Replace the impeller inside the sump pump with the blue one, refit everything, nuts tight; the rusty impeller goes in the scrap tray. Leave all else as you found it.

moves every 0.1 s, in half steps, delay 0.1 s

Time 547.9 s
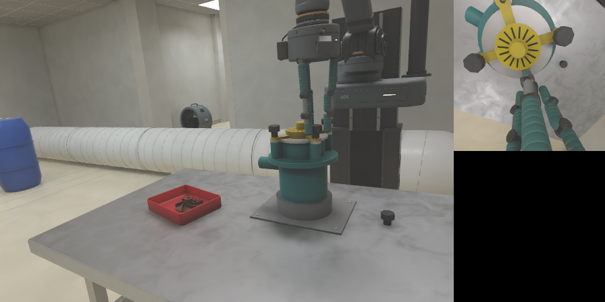C514 R545529406500600500570500572033e577426446

R500498500500382500500
R500500500499382497500
R500500500499384497500
R500500500498384499500
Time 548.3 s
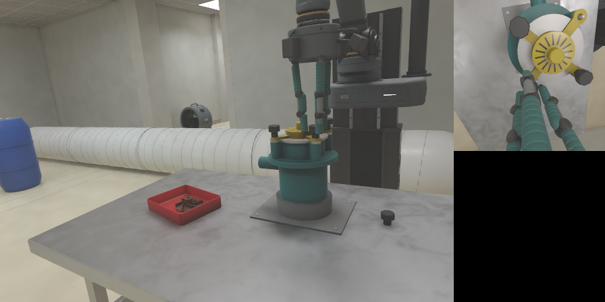C514 R545529406500600500487500599033e575426448

R500500500498384499500
R500500500501384498500
R500500500501382498500
R500500500498384499500
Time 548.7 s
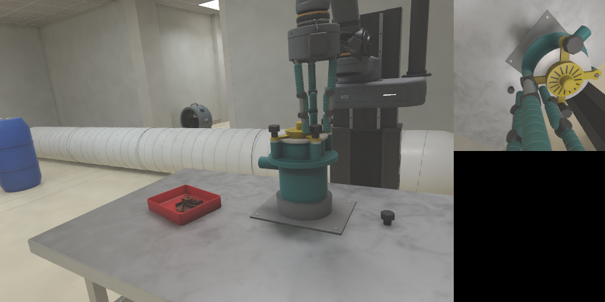C514 R545529406500600500415500553033e573426449

R500500500498384499500
R500500500501384498500
R500500500501382498500
R500500500498382499500
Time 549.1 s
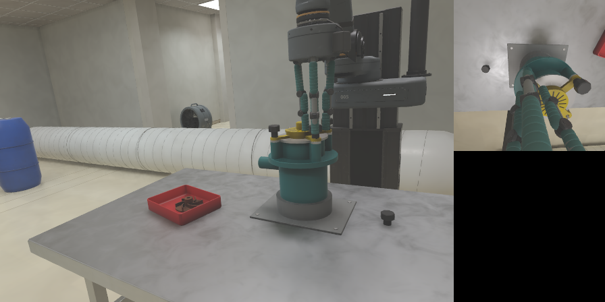C514 R545529406500600500405500468033e570426450

R500500500498384499500
R500500500500384500500
R498500499500384500500
R500500500501386498500
